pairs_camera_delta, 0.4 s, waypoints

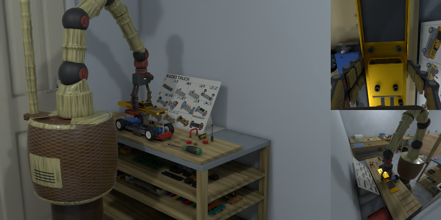R -125 -24 2424, 1 97 25, 74 -18 65, 79. Camera 697, -1 -97 -25

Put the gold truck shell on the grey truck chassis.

position x=+60 y=+24 z=-117 rotation rx=-0.7 ry=+0.8 rz=-0.2 grip=-9
